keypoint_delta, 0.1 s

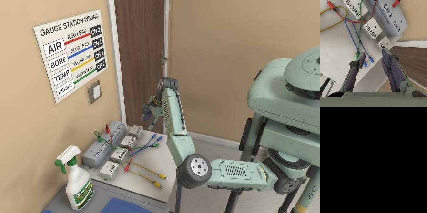R -54 636 846, -36 92 19, -44 -34 83, 44. Base. Camera 780, 0 54 84, 100 0 0

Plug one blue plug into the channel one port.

R503536525574505486546531474 B500500500
